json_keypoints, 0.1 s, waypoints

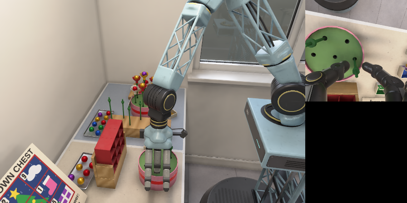R 545 244 128, 0 11 -99, -13 99 11, 27, tips 0 -27 176, 30 125 157, 0 24 178, -30 124 157. Base. Camera 473 820 786, 13 -83 -54, -99 -16 0
{"arm": {"points": [544.6, 231.3, 247.6, 547.9, 220.9, 125.8, 541.6, 267.3, 130.7], "thumb": [0.0, -26.5, 175.6], "index": [30.3, 124.7, 157.0], "middle": [0.0, 23.9, 177.6], "ring": [-30.3, 124.3, 157.4]}, "base": [0.0, 0.0, 0.000]}

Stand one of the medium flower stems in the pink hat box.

{"arm": {"points": [545.2, 230.9, 293.2, 548.6, 220.0, 171.4, 542.2, 267.4, 176.4], "thumb": [0.0, -27.4, 175.5], "index": [30.3, 125.4, 156.2], "middle": [0.0, 24.1, 177.5], "ring": [-30.3, 124.5, 157.4]}}
